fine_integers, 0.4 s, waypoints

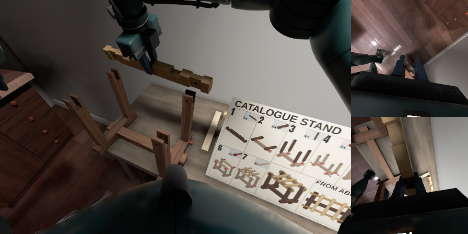R 515 70 1128, 25 -15 -96, 82 -50 29, 24. L 400 444 1128, -6 25 -97, 97 25 0, 26. Base. Head 0 48. Camera 109 -1 1350, 67 0 -74, 0 -100 0
51508,7050,112775,25084,14080,2150,2365,39952,44383,112781,-17908,-23148,-2402,2637,0,0,0,-13,8367

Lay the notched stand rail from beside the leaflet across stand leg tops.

51459,7090,112864,25081,14077,2164,0,39897,44424,112787,-17901,-23145,-2397,2637,809,-2339,732,-29,8346
